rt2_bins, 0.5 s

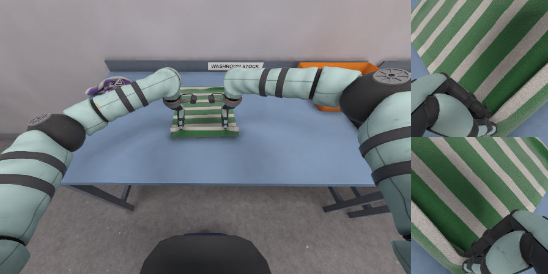R 579 -82 848, -48 -2 -88, 88 2 -48, 0, tips 13 30 105, 18 40 105, 3 38 106. L 573 101 848, -48 -1 -88, -88 -2 48, 0, tips 13 -30 105, 18 -42 105, 3 -40 106. Base. Head 0 40. Camera 192 0 1278, 60 0 -80, 0 -100 0

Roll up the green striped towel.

0 137 129 118 128 149 128 255 128 128 128 128 128 128 128 128 128 136 128 118 128 149 128 255 128 128 128 128 128 128 128 128 128 128 128 128 128 128
